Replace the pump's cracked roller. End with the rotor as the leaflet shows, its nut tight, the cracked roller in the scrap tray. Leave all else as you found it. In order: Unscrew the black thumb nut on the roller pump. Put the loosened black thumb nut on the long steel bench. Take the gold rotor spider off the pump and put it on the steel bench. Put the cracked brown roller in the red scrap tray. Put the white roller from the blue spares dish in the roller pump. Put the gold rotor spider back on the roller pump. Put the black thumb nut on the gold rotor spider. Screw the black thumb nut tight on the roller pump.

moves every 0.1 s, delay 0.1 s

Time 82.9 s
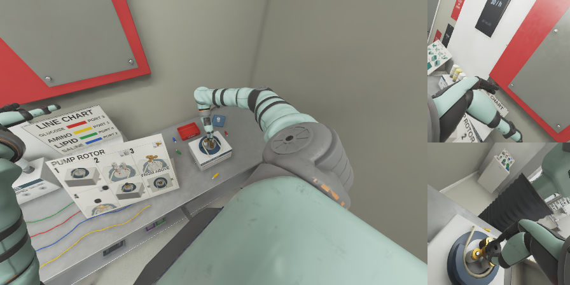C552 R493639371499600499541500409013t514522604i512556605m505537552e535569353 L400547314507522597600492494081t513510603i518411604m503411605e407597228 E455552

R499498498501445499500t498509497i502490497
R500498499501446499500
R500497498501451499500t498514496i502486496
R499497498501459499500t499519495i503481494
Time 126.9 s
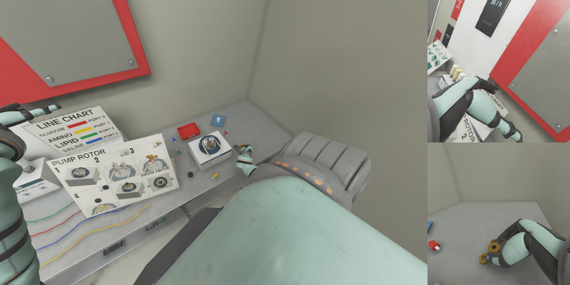C552 R541674383465564568589500545014t513522604i512557605m506538552e563620280 L399548314507522597600492494081t513510603i518411604m503411605e407597228 E455552

Rt500494500i500508500m500499505
Ri500509500
Rt500497500i500507500m499500505
Rm499500505
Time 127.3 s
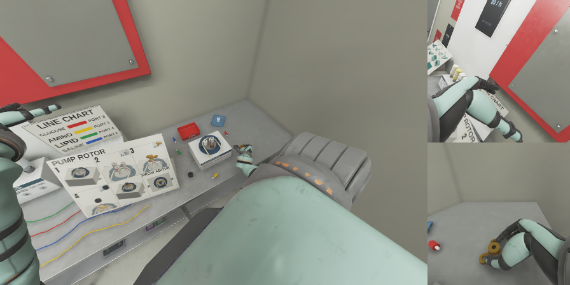C552 R541674383465564568589500545023t513516604i513565605m506537557e563620280 L399548314507522597600492494081t513510603i518411604m503411605e407597228 E455552

Ri500499500
Ri500497500m500500503
R500497499
R500496498i500498500
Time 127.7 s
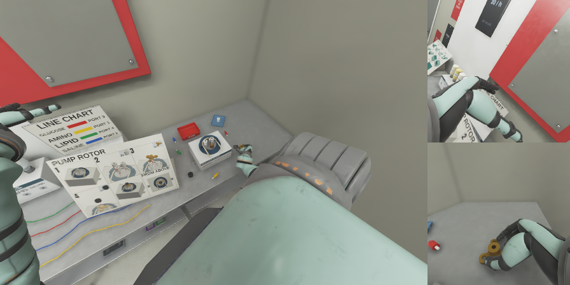C552 R541674383465564568589500545024t513515604i513565605m505537561e563620280 L399548314507522597600492494081t513510603i518411604m503411605e407597228 E455552

R503492494
R504485490
R502477487500499500500
R499471486500498500500e513494485
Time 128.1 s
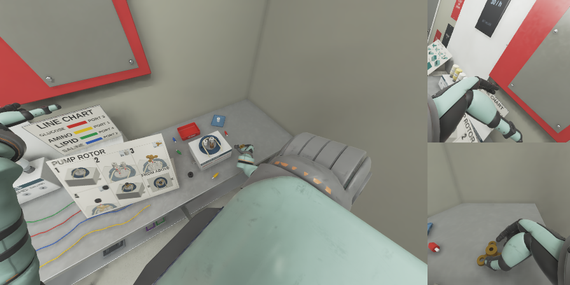C552 R542670380465565568589500545023t513515604i513564605m505537562e566619275 L399548314507522597600492494081t513510603i518411604m503411605e407597228 E455552

R490466488500496500500e514494488
R481463490500493500500e511495492
R474463491500490500500e509496495
R470465490500489499500e507496498
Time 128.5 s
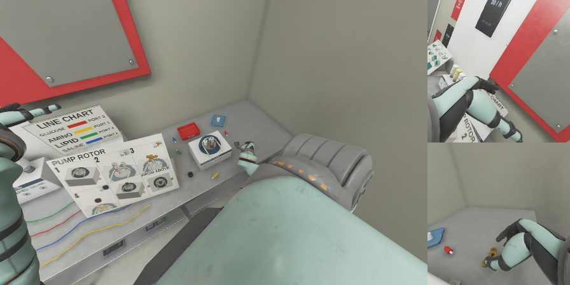C552 R536655375460565565585500552023t513515604i513564605m505537562e571616271 L399547314507521597600492494081t513510603i518411604m503411605e407597229 E455552

R465470488500488499500e505497501
R462476487500487500500e504498503
R460483486500486500500e502500506
R459488486499485500500e501501508
